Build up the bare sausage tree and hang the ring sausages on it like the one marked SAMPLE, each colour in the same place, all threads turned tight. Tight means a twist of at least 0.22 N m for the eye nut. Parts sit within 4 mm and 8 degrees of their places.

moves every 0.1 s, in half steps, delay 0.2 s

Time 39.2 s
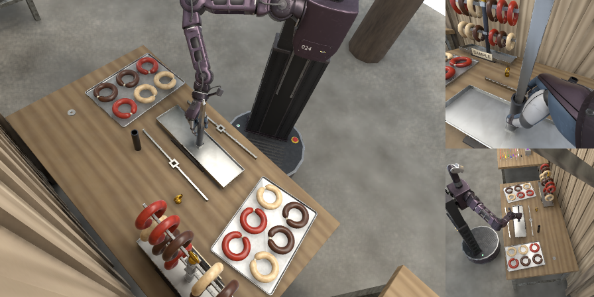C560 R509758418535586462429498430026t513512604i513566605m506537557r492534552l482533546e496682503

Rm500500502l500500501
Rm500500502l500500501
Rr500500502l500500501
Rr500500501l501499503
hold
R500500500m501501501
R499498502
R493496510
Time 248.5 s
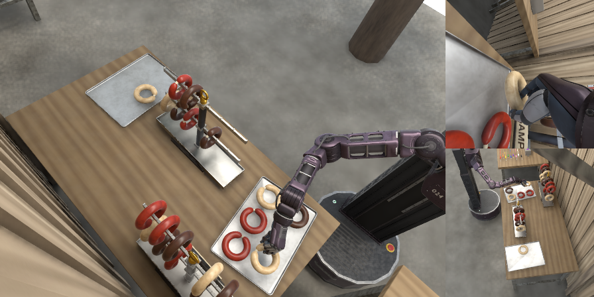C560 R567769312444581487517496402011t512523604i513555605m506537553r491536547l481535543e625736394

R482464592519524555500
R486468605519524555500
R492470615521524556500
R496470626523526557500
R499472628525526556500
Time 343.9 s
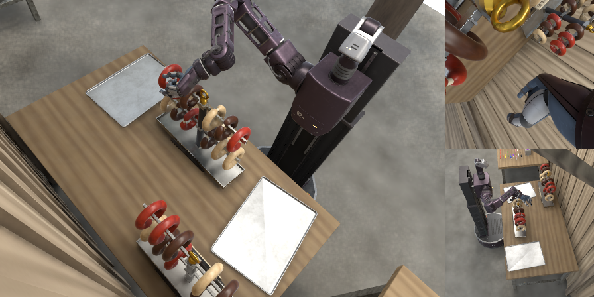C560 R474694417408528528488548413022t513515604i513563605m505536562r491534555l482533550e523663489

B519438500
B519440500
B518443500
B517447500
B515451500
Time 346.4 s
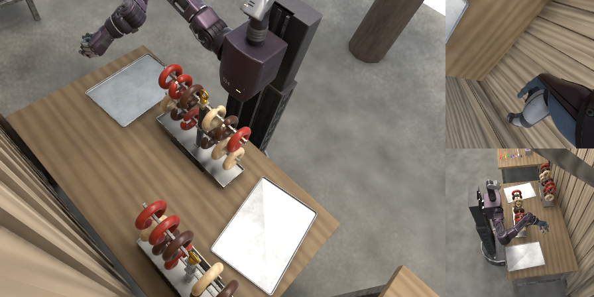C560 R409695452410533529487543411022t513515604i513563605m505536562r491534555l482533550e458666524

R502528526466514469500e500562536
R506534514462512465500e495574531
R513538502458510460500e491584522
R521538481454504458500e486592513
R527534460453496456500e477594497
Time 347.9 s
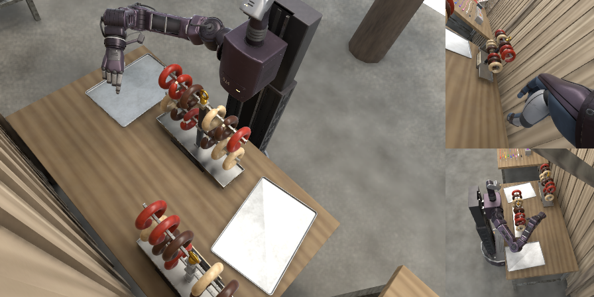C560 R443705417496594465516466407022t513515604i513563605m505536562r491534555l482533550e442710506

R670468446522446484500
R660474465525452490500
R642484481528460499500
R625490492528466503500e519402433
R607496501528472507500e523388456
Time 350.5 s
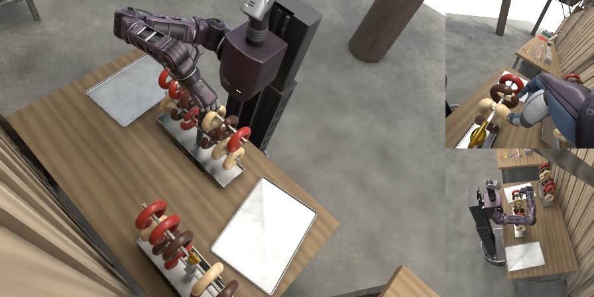C560 R513697402519597518570500429022t513515604i513563605m505536562r491534555l482533550e447676457

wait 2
R504508500
R506518501
R507532504503500499500
R507542504504500497500
R509544505
R509542505501500498500
R510536507
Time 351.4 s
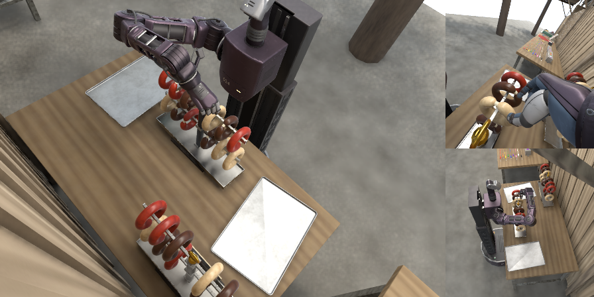C560 R514703402519596520571500429022t513515604i513563605m505536562r491534555l482533550e446678457

R510532507
R509524505
R505516503
R504508500
hold
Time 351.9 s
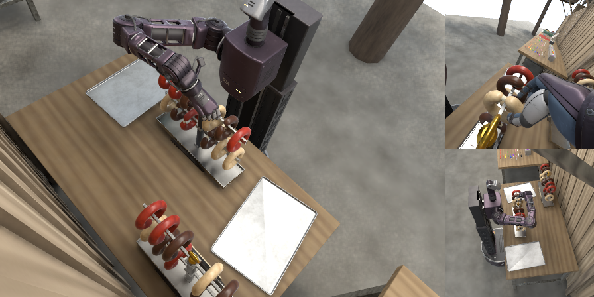C560 R516711404520596520571500429022t513515604i513563605m505536562r491534555l482533550e445683457

hold
Rt500505500i500494500
hold
Ri500494500
Rt500503501i500494500
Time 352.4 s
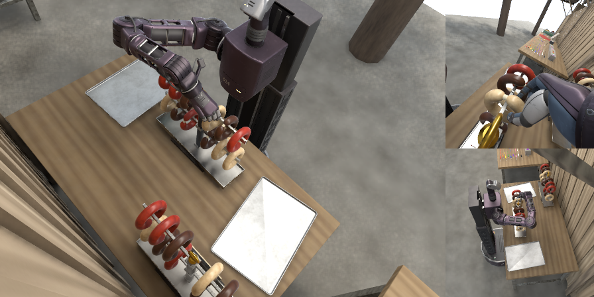C560 R516712404520596520571500429018t513517604i513560606m505536562r491534555l482533550e444684457

Rt500503501i500494500
Rt500499500i500498500
Rt500507498i501492498m500500499l501500499
Rt501515495i502485495m500500497r500500497l501500498
Rt501521494i503481493
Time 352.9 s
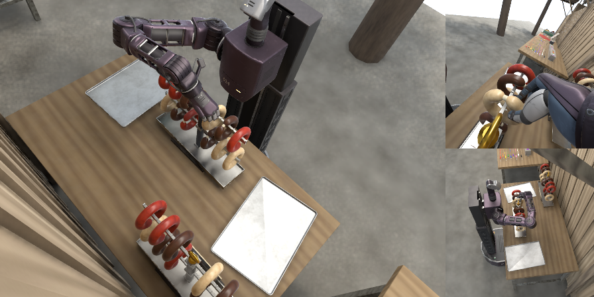C560 R516712404520596520571500429014t513519605i513556606m505536562r491534555l482533550e444684457

R503498499m500500497l501500498
R503496499t502520494i504481493m500500497r500500498l501500498
Rt502519494r500500498
Rm500500497r500500498l500500498
hold
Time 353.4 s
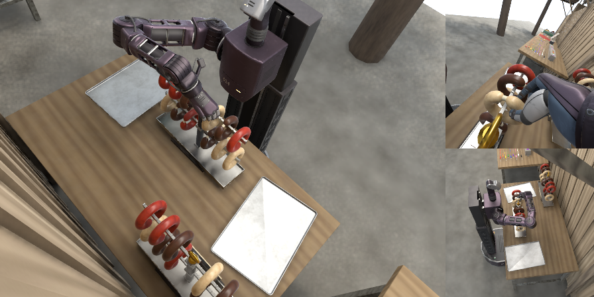C560 R516712404520596520571500429010t513523604i515554606m505536558r492534552l483533547e444683457

Rt504518494i500480492m500500497r500500498l500500498
hold
hold
Rt505518494i499480492m500501499r500501498l500501499
hold
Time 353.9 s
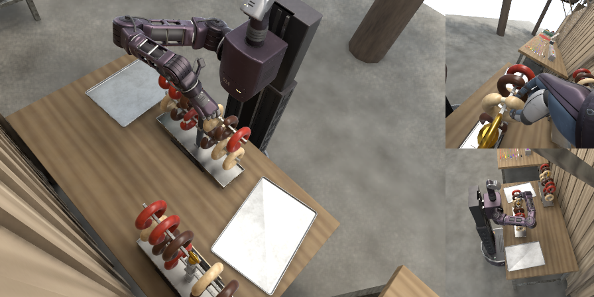C560 R516712404520596520571500429009t512523604i517554606m506536554r492534549l482533545e445683457

hold
R504498502500502500500
R504498502500506500500
R504498502500510500500
R506500501502510501500
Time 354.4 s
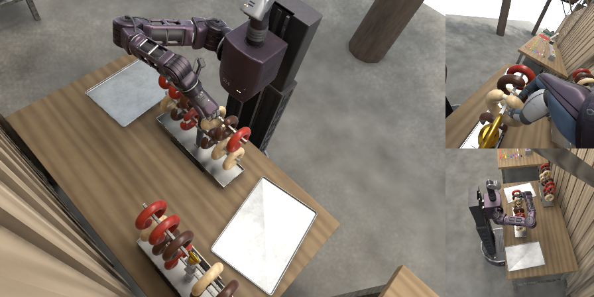C560 R516712404521596520570500429010t515523604i513554605m506537553r492535548l482534544e444683457

R506500501502510501500
R504502500500508500500
Rt500517495i503483494m500501499r500501499l500501499
R502502501500502500500t500508498i501492498m500500499
Rt500499500i500501500m500499500r500499500l500500501
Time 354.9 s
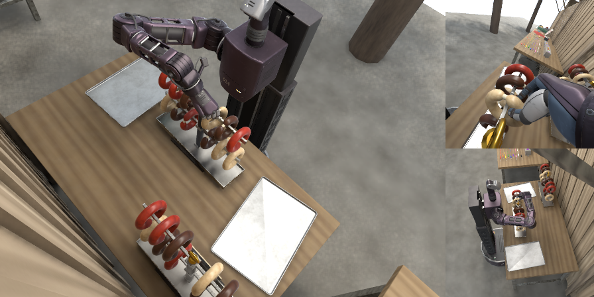C560 R516712404522596518564500424010t515523604i513554605m506537553r492535548l482534544e444682459

Rt500497500i500502500m500499501r500499501l500499501
Rt500496500i500504500m500500501
Rt499493500i500508500m500500503r500500502l501499502
Rt498494500m500500505r500500503l501499502
Rt498497500m500500505l500499504
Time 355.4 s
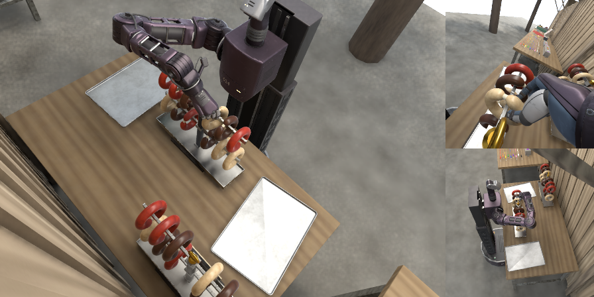C560 R516712404522596518564500423016t515519604i512558606m506537554r492534548l482534544e444682459

Ri500501500m500500505r500500505l500500503
Rt499501500m500500504
Rl501500501
Rr500500502l500500501
Rl500500502
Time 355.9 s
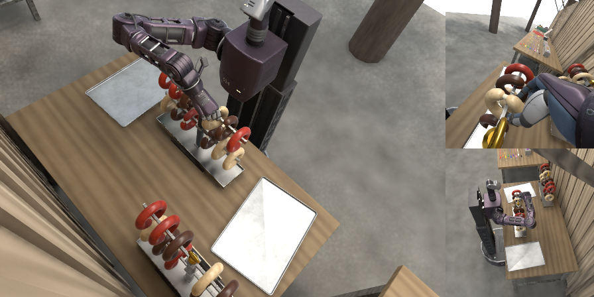C560 R516712404522596519564500423022t513515604i512563606m506537561r492534554l482533548e444682459

Rm500500501
R504500500
R505498503
R504498505t500505500i500494500
hold
Ri500493500
Rt500504500i500493500
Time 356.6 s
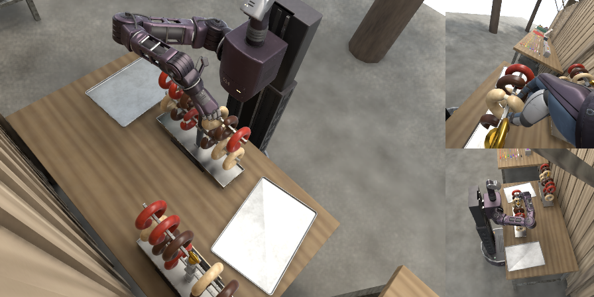C560 R517712405522596518564500423019t513517604i512561606m506537562r492534556l482533550e444682459

Rt500504500i501493500
Rt500501500i501496499
Rt500508498i501490497m500500499r500500499l500500499
Rt501516495i502484494m500500497r500500497l501500498
Rt502521494i503481493
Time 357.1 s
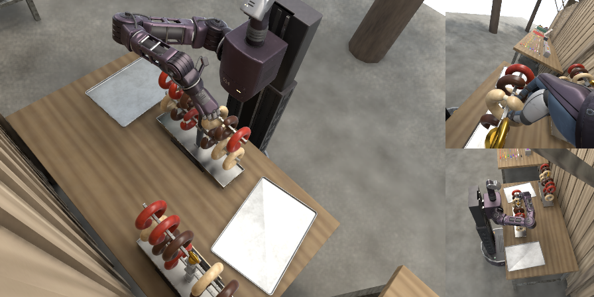C560 R517712405522596518564500423014t513519605i513555606m506537562r492534556l482533550e444682459

R504496500t502519494i503482493m500500497l501500498
Rt502520494i504481493m500500497r500500498l501500498e501492503
Rt502519494r500500498
Ri503481493m500500497r500500498l500500498
hold
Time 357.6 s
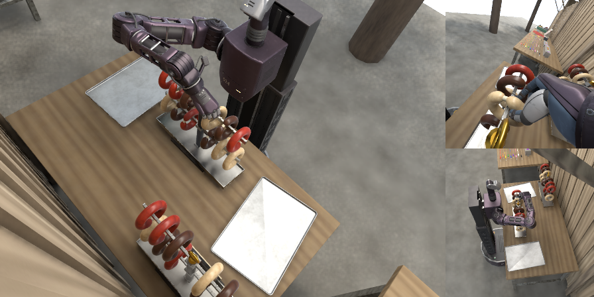C560 R517712405522596519564500423010t513522604i515553605m506537558r492534552l483533547e444681459

Rt504518494m500500497r500500498l500500498
R503498499
Rm500500498r500500498l500501498
R503500499
hold
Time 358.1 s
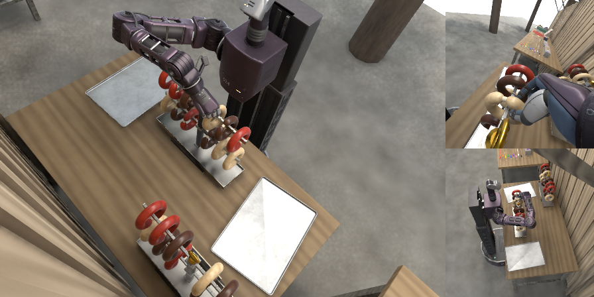C560 R517712405522596519564500423010t512523604i515553606m506537554r492534550l483533545e444681460

R503502499t504517495i501482493m500501499
Rt502508499i500492498
Rt500499500i500501500m500500501
R503500499t499498500i500503500m500499501
Rt500496500i501504500
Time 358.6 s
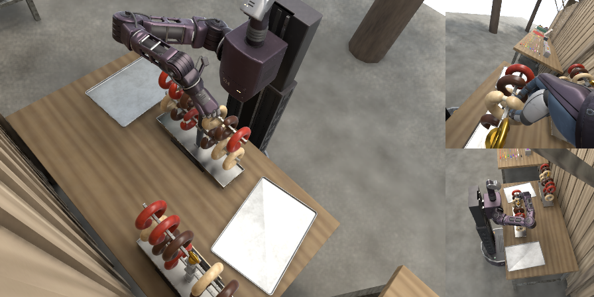C560 R517712405522596518564500423012t513521604i515554606m506538553r492534548l482534543e444681460

Rt500494500i500508500m500499503r500500502l500500501
Rt500494500i499507500m500500505r500501504l500499504
Rt500498500i498504500m500500505r499500504
Rm500500505r500499503
Rr500499502
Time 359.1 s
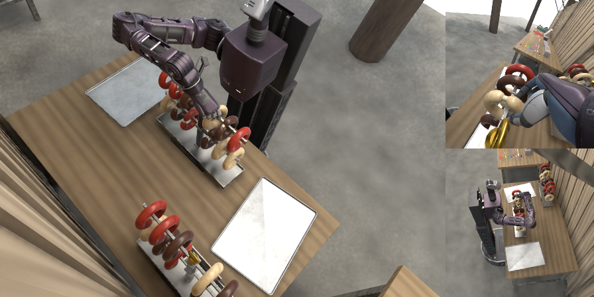C560 R517712405522596518564500423022t512515604i514563606m506536557r492534551l482533546e444681460

Rm499500503r500500502l500500501
Rl500500501
Rl500500501
Rr500500501l500500501
R503498499l500500502
R501496498
R501490498
R498476495
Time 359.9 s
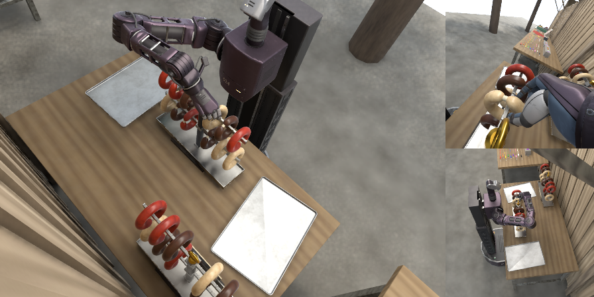C560 R517712405522596519564500423021t512515604i513563606m505536562r492533555l482533550e444681460

R495460493
R489444490
R487434486495500502500
R484428483484500505500
R482422477469500511500e509460518
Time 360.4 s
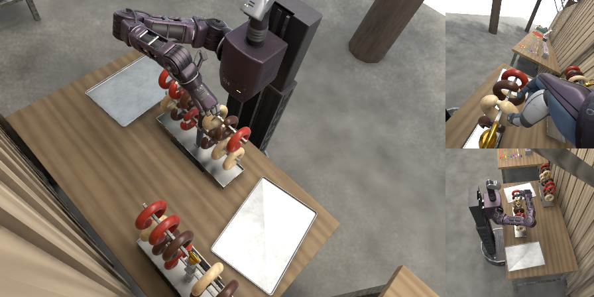C560 R515703403522596518564500423021t512515604i513563606m505536562r492533555l482533550e445678459

R476416468456502520500
R473420457449504530500
R476442447455506540500
R486470443466506548500
R501502451482506553500
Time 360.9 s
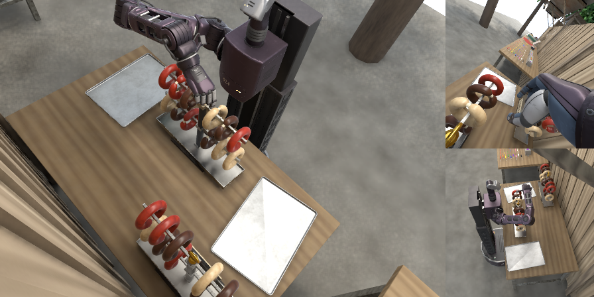C560 R508685395507599488564487424021t512515604i513563606m505536562r492533555l482533550e447669463

R508520466495506549500
R509522482502504535500
R506512492504502518500
hold
hold
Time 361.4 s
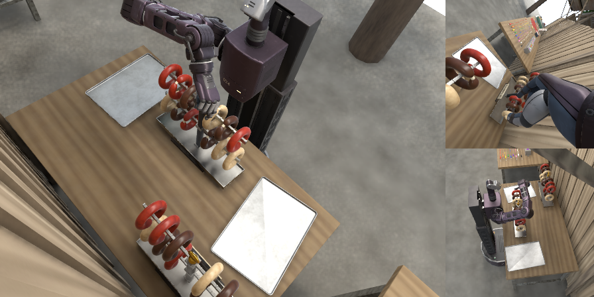C560 R507686386472594479564502423021t512516604i513563606m505536562r492533555l482533550e456659457

hold
B499500501
B493501504
B482503509
B470505514
B459507520
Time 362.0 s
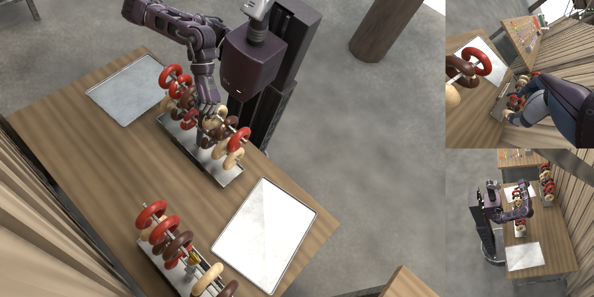C560 R507686386471594480564503423021t512516604i513563606m505536562r492533555l482533550e457658456

B449508524
B442509528
B436510531
B434510533
B432510533
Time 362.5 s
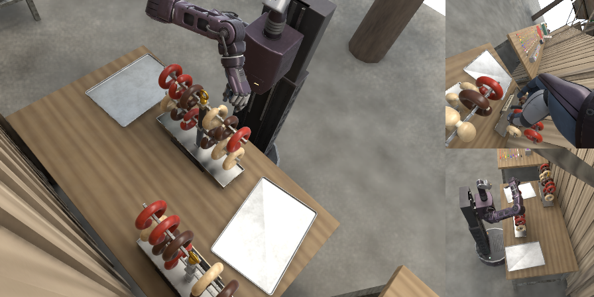C560 R532686397472594478569503428021t512516604i513563606m505536562r492533555l482533550e476658463

B433509533
B436509531
B443508529
B450508525
B458507521
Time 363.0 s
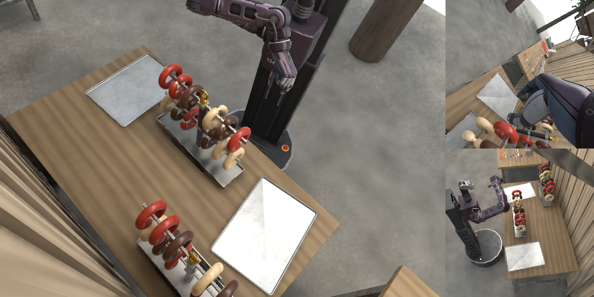C560 R568686417475593475577504437021t512516604i513563606m505536562r492533555l482533550e504658475

B468505515
B479503510
B490502505
hold
hold
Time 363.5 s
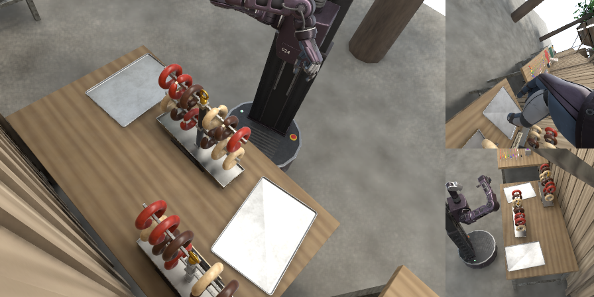C560 R588686431477593473582504442021t512516604i513563606m505536562r492533555l482533550e520658484

hold
hold
hold
R502502501497498501500
R497508496492496503500
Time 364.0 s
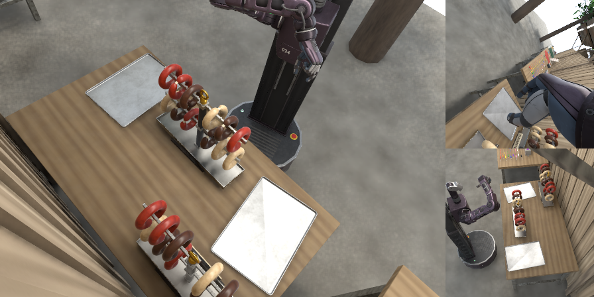C560 R587686430477594473582503442021t512516604i513563606m505536562r492533555l482533550e521658484

R487530491481490506500
R473554482468486510500
R460578473460486513500
R450592465460492516500
R448600462463496515500
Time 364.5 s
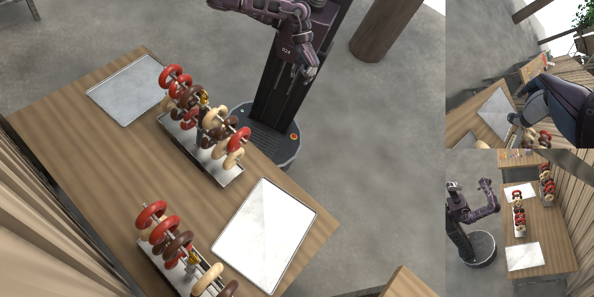C560 R586689429476590465584501446021t512516604i513563606m505536562r492533555l482533550e517662486

R449600458468500515500
R452596457469504516500
R452594453471510517500
R451594450470514518500
R451592448471516521500e496592487
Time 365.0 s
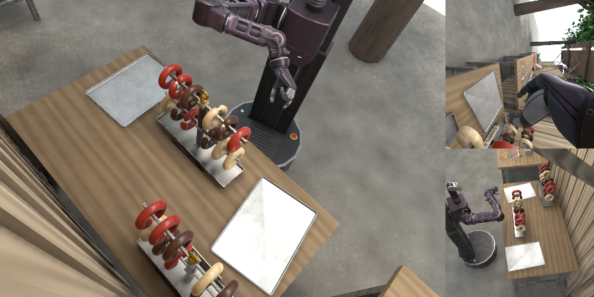C560 R572713419467571437587496450021t512516604i513563606m505536562r492533555l482533550e507681487

R450590445468520526500
R451584443467524528500
R452574444468526531500
R458558451471526530500e530568473
R472534467476520524500
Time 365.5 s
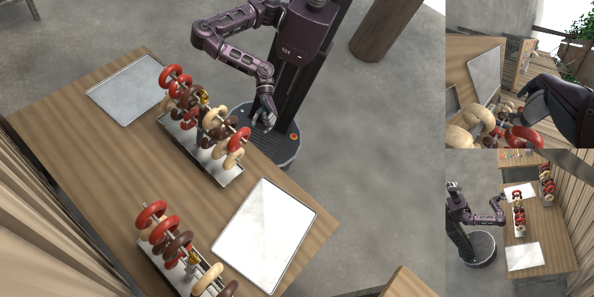C560 R559735406447547429579497439021t512516604i513563606m505536562r492533555l482533550e506703483

R487514482486512515500
R496502494
hold
hold
hold
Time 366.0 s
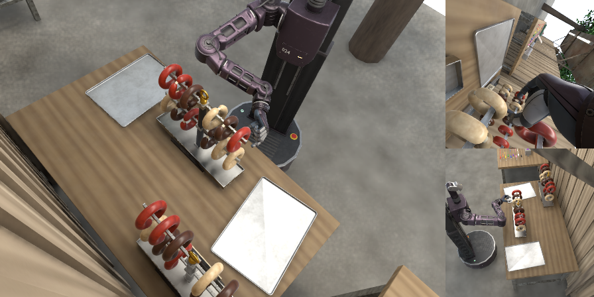C560 R552742399432526432571499429021t512516604i513563606m505536562r492533555l482533550e511713480

hold
hold
R503498499
hold
hold
R502498501
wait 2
R498502495
R490506488
R481510479
R473512473501502503500
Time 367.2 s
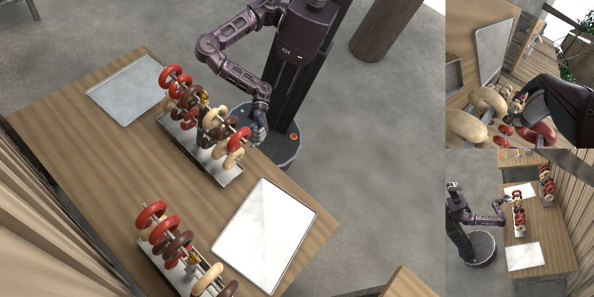C560 R552742398432526432571499429021t512516604i513563606m505536562r492533555l482533550e511713480

R473512470
R476510472
R479508476
R480506478e501496498
R484506483
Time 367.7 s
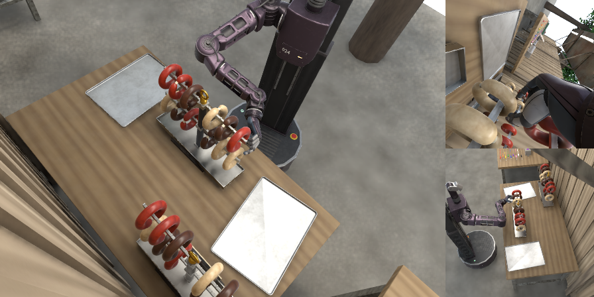C560 R545745392431526432570500429021t512516604i513563606m505536562r492533555l482533550e511714480

R490504488
hold
hold
hold
Rt500505500i499494499
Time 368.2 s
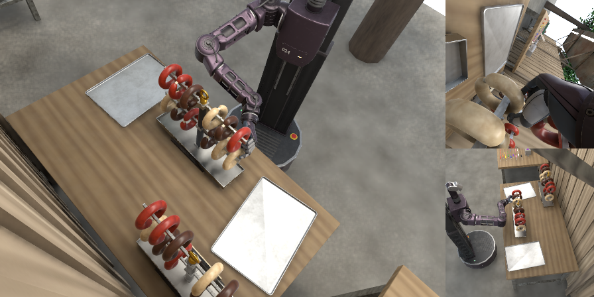C560 R542746389431526432570500429021t512516604i513563606m505536562r492533555l482533550e511714480

hold
Ri500494500
Rt500504500i500496500
Ri500495500
Rt500499500i500499500
Rt501506499i501492498m500500499l501500499
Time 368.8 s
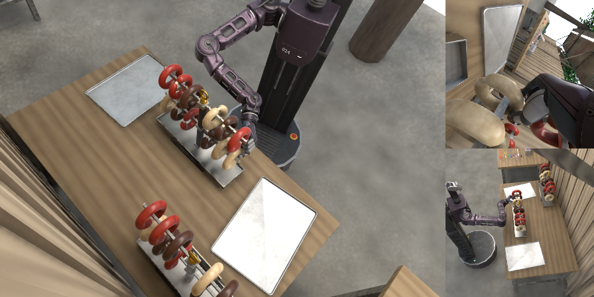C560 R542746389431526432570500429013t513521604i513557606m505536562r492533555l482533550e511714480

Rt501514496i502485495m500500497r500500498l501500498
Rt502520494i503481493
Ri503483494m500500497r500500497l501500498
Ri503483494m500500497l501500498
R502496501r500500498
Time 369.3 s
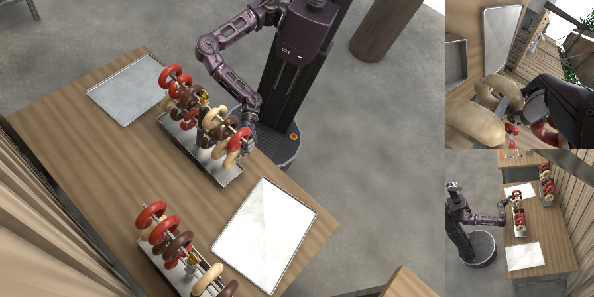C560 R542746389431526432570500429010t513522604i513554605m505536560r492533553l483533548e511714480

Ri502482494m501500497r500500498l500500498
R502496501r500500498l500500498
R504496500
Rm500500498r500500498l500500498
hold
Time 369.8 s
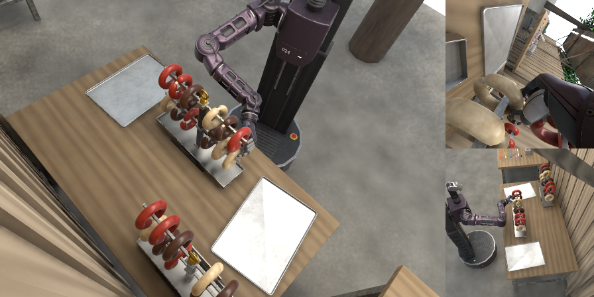C560 R542746389431526432570500429010t513523604i514554605m506536556r492533550l483533546e510713480

hold
Rm500501499r499501499l500501499
R502500501500498500500
hold
R501502503t501514496i501487496
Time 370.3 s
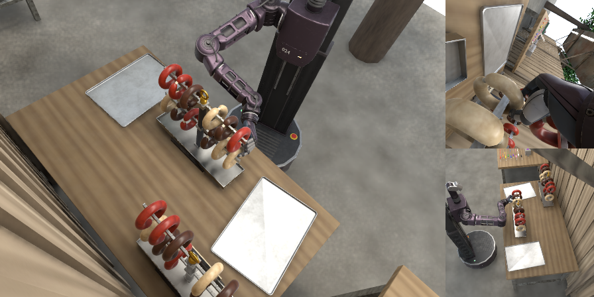C560 R542746389431526432570500429010t513523604i514554605m506537554r492533549l482533544e511713480

Rt500505499i500495499
R504500502t500499500i500501500
Rt500497500i501503500
Rt500495500i501504500
Rt500494500i500507500m500499504r500499502l500500502
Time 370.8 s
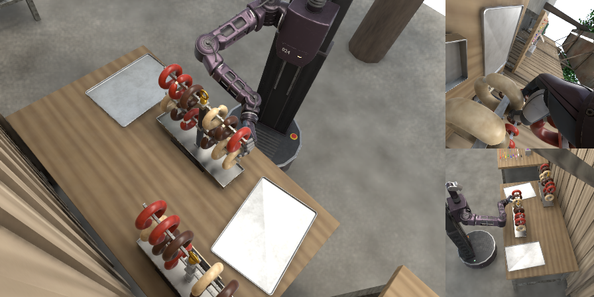C560 R542746389432526432571500429013t513521604i513556605m506537553r491534548l482534543e510714480

Rm500500505r500500505l500499503
Rt500498500m500500505l500499505
Rm499500505r500500503
Rr500500502l500500503
Rm500500503r500500502
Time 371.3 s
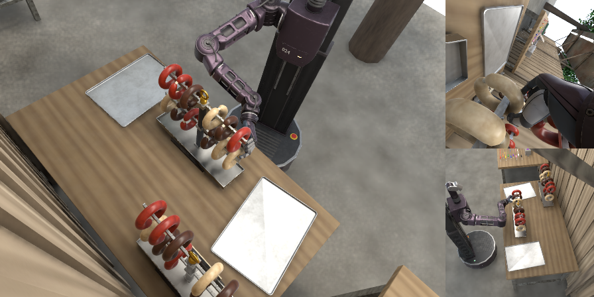C560 R542746389432526432571500429022t513515604i513563605m506537558r491534553l482533547e510714480

hold
Rl501500501
Rr500500501
hold
R505498503
R512496508
R519492516
R527490525
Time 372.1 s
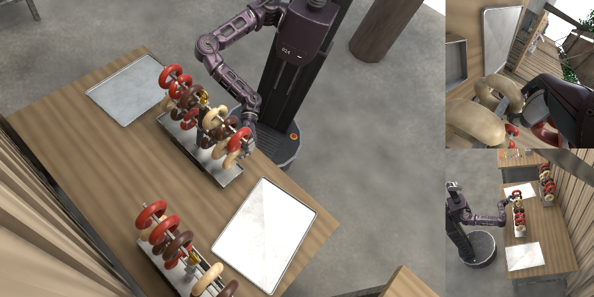C560 R542746389432526432571500429022t513515604i513563605m506537562r492534555l482533550e510714480

R536486534
R541486539e502496496
R541484539e503494495
R531488532e502496496
R518492518
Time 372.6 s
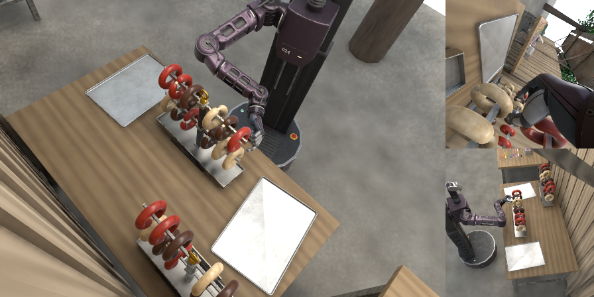C560 R549744396432526432571500429022t513515604i513563605m506537562r492534555l482533550e510713480

R508498506500502500500
hold
hold
hold
R496502495
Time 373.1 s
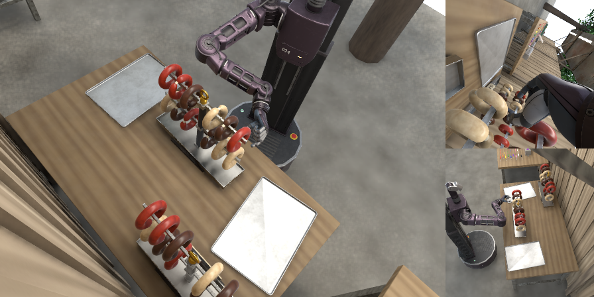C560 R552743399431526432570500429022t513515604i513563605m506537562r492534555l482533550e511713479

R490504488
R480508478
R474510471
R473512470
R473510473
R476508476
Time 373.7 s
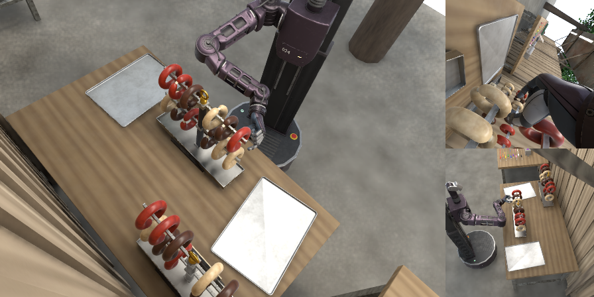C560 R549744396431526432570500429022t513515604i513563605m506537562r492534555l482533550e510714480

R480506478
R486506484
R492504489e502496496
R498502495
hold
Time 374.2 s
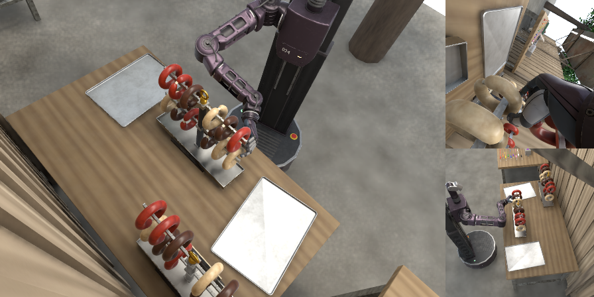C560 R543746390431526432570500429022t513515604i513563605m506537562r492534555l482533550e510714481

hold
R502498501t500505500i500495500
hold
Ri500495500
Rt500503500i500495500
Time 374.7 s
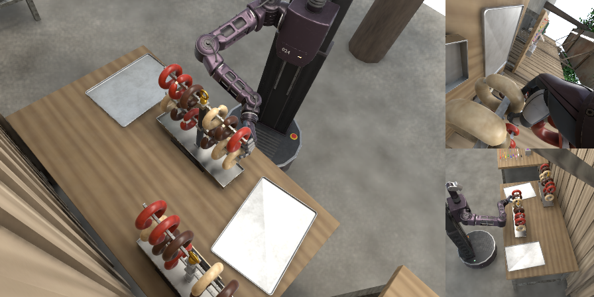C560 R542747389431526432570500429019t513517604i513561605m506537562r492534555l482533550e510714480

Rt500503500i500495500
Rt500503500i500495500
Ri500496499
Rt500510498i501489497m500500498r500500498l500500498
Rt501518495i502483494m500500497
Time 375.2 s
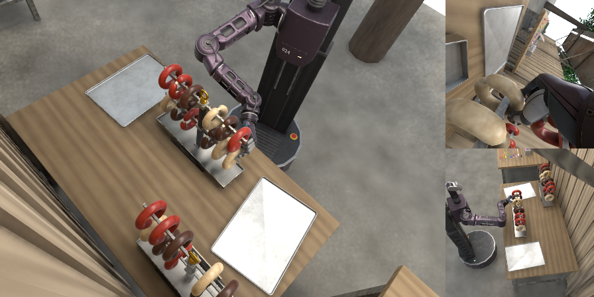C560 R542747389431526432570500429013t513520605i513556606m506537562r492534555l482533550e510714480

Rt502519494i503482493r500500497
Rt502520493i503481493m500500497l501500498
R504496502t502520494r500500498
Rm500500497r500500498l501501498
R502494501r500500498l500500498
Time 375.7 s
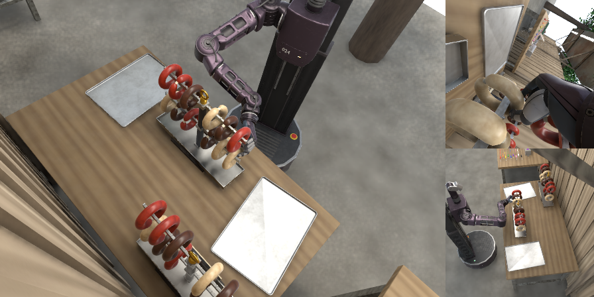C560 R542747389431526432570500429010t513523604i513554605m506537558r492533552l482533548e510714480

R503496499
Rt501519494m500500498r500500498l500500498
hold
hold
Rm500501498r500501499l500501499
